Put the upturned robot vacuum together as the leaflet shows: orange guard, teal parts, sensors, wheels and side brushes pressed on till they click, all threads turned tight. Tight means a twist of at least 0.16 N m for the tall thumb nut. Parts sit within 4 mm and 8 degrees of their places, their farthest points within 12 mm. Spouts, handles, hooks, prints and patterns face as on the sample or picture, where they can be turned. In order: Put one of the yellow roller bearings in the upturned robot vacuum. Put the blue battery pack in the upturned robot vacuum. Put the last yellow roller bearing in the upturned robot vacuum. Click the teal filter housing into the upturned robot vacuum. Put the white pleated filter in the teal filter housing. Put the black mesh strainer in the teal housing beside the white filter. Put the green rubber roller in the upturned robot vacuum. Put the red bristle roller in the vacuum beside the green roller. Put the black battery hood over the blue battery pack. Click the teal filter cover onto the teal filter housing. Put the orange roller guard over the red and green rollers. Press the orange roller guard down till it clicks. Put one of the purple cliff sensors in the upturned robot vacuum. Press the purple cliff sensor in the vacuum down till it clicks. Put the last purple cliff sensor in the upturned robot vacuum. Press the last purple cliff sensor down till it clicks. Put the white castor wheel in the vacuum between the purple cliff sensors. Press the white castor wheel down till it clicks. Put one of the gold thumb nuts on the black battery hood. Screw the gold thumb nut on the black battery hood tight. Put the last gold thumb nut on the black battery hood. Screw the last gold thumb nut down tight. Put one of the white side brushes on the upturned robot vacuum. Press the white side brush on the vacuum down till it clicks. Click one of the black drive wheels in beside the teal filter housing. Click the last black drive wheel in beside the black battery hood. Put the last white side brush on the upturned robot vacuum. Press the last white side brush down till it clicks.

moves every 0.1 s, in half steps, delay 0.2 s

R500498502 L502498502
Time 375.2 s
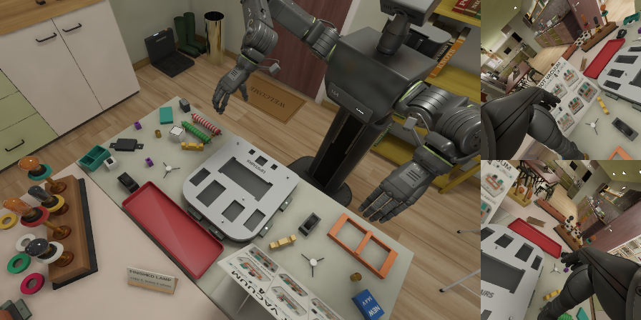C555 R500628393500600500420500441081t513490603i518589604m503590605r489590602l476588586e518582484 L582617310500600500580500560081t513510603i518411604m503410605r489410602l476412586e675590322

hold
Li501500500r500509501l500502501
R502500502 Lm501500500r500536496l502520506
Li502500500m502500500r502554473l505545497
Lr502545457l506552474
Lr502522461l504534460
Lr501504479l502512467
Ll500501487
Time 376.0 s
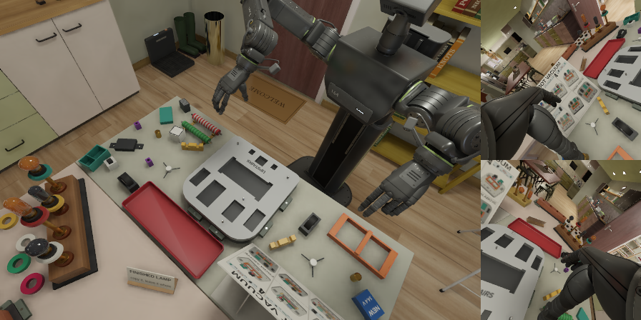C555 R500628393500600500420500441081t513490603i518589604m503590605r489590602l476588586e518582483 L582617310500600500580500560081t513510603i519411604m505410605r491463579l480456584e675590322

Ll501500498
Lr500500498l500500498
Ri501500500r500491501l500498501 Ll501500498
Rm501500500r500464495l502480506
Ri502500500m502500500r502446473l505455497 Lr500500499l500499499
Rr502455456l506448474
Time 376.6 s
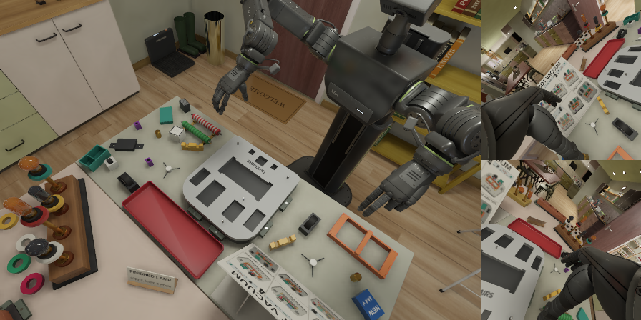C555 R500628393500600500420500440081t513490603i518589604m503590605r489588602l476587586e518582483 L582617310500600500580500560081t513511603i520411604m505410605r492467557l482468551e675590322

Rl504466460
Rr501496480l502488467 Lr500499499
Rl500499487
Rr500501496l500500496
R501494504r500501496l500501498 L501494504
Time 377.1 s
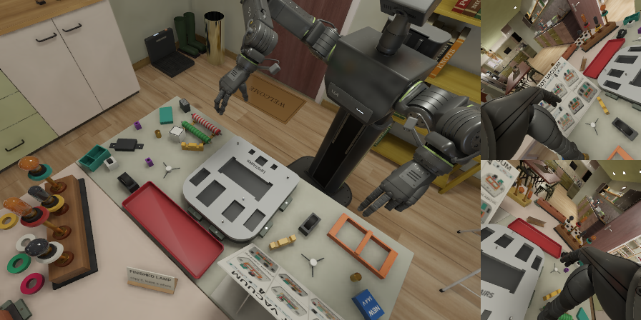C555 R500628393500600500420500441081t513489603i520589604m505590605r491533560l482532555e518582484 L582617310500600500580500560081t513511603i520411604m505410605r492467556l482467550e675590322

R501484504l500501498e500486500 L501484504e498484500
R501468504r500500499e500470498 L500468502e498468500
R502452502e500456498 L500452502e498454500
R502442502e500450498 L502442502e496448501
R502440502e500448498 L503440504e496446501
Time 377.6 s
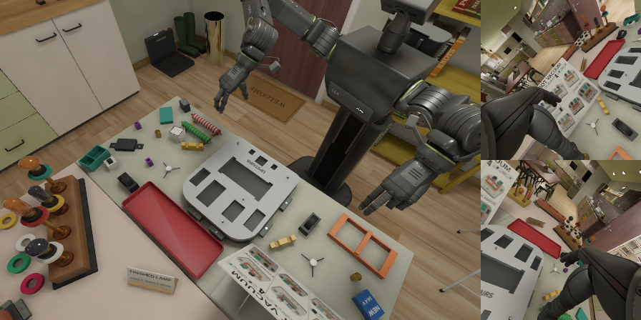C555 R500625393500600500420500441081t513489603i520589604m505590605r492534556l482533550e518580484 L582615310500600500580500560081t513511603i520411604m505410605r492466555l482467550e675588322

R500444502e500448498 L502444502e498446500
R500448502e500448498 L500448502e498446500
R500450502e500450498 L500448502e498448500
R502450502e500452498 L501448504e498450500
R503450504e500454498 L503450504e498452500
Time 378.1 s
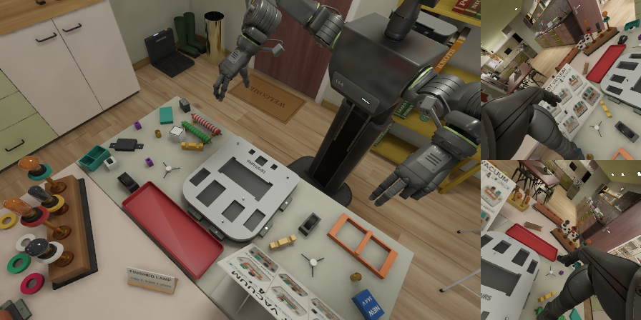C555 R500613393500600500420500440081t513489603i520589604m505590605r492534556l482533550e519569484 L582603310500600500580500560081t513511603i520411604m505410605r492466555l482467550e675577322

R503452504e498454498 L502452502e498452498
R501448504e498450498 L502450502e498448498
R500448502e498446498 L500448502e498446498
R500452502e498448498 L501452504e500446498
R502466502e498456498 L501464504e500456498
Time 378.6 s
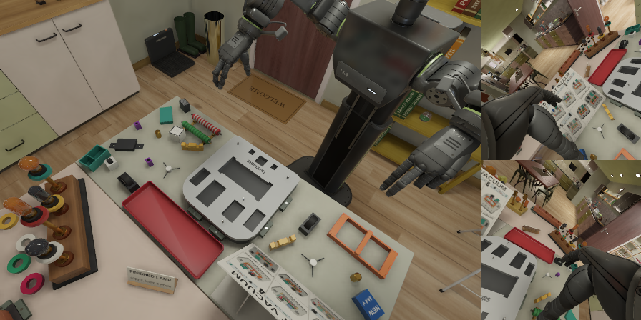C555 R500602393500600500420500440081t513489603i520589604m505590605r492534556l482533550e519559484 L582592310500600500580500560081t513511603i520411604m505410605r492466555l482467550e675566322

hold
hold
L502498502
R500496502
hold
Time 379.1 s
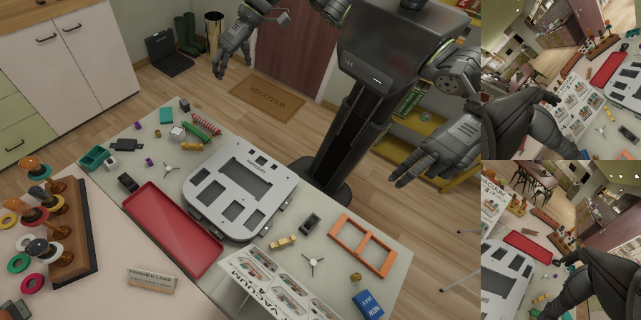C555 R500596393500600500420500440081t513489603i520589604m505590605r492534556l482533550e518551484 L582586310500600500580500560081t513511603i520411604m505410605r492466555l482467550e675558322

hold
hold
B505496503
B513489507
B522482512
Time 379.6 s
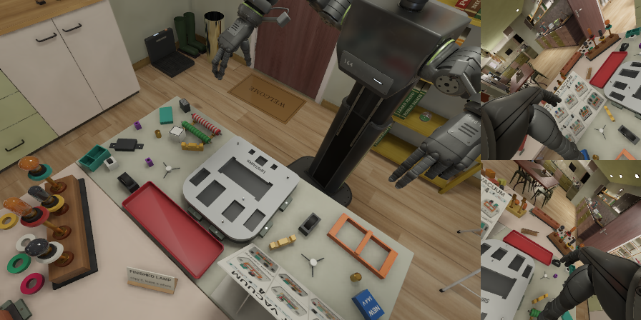C555 R500596393500600500420500441081t513489603i520589604m505590605r492534556l482533550e518551484 L582586310500600500580500560081t513511603i520411604m505410605r492466555l482467550e675559322

B530476516
B538470520
B545465523
B549461526
B552459527
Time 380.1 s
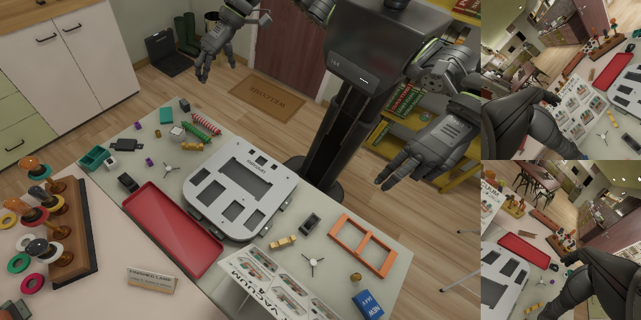C555 R487596388500600500422500437081t513489603i520589604m505590605r492534556l482533550e501551479 L573585308500600500577500563081t513511603i520411604m505410605r492466555l482467550e664558325

B554457528
B555457529
B554458529
B551461527
B546464524
